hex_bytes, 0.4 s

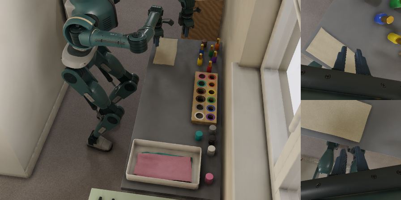R 33 1272 1573, 0 100 0, 34 -1 -94, 20. L 206 1272 1658, 0 100 1, 35 1 -94, 20. Base. Camera 1399, 0 75 67, 100 0 0

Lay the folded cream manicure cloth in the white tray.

800800800800800800D08800800800800800800D096E7A2C87E
